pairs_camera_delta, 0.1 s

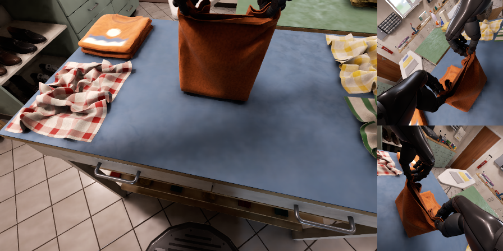R 150 -214 328, 2 55 84, -32 -79 53, 0, tips 16 42 123, 21 56 125, 4 55 124, -13 52 122, -27 54 110. L -5 -231 344, 3 55 83, -58 69 -43, 1, tips 16 -40 123, 21 -56 125, 4 -57 125, -13 -51 122, -27 -53 109. Base. Head 9 46. Camera 1238, -3 -56 -83

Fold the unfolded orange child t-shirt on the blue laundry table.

R: position x=+4 y=-14 z=+18 rotation rx=-0.6 ry=+0.3 rz=+0.4 grip=+1 thumb thumb_x=+0 thumb_y=+7 thumb_z=-3 index index_x=-1 index_y=-4 index_z=-1 middle middle_x=+0 middle_y=-1 middle_z=+0 ring ring_x=+0 ring_y=+1 ring_z=+0 little little_x=+0 little_y=+0 little_z=+0 | L: position x=+4 y=-15 z=+18 rotation rx=-0.2 ry=+0.1 rz=+0.0 grip=-1 thumb thumb_x=+0 thumb_y=-7 thumb_z=-3 index index_x=-1 index_y=+4 index_z=-1 middle middle_x=+0 middle_y=+2 middle_z=-1 ring ring_x=+0 ring_y=+0 ring_z=+0 little little_x=+0 little_y=+0 little_z=+0 | base forward=+0 left=+0 turn_left=+0.0 | head pan=-0.1 tilt=+0.0
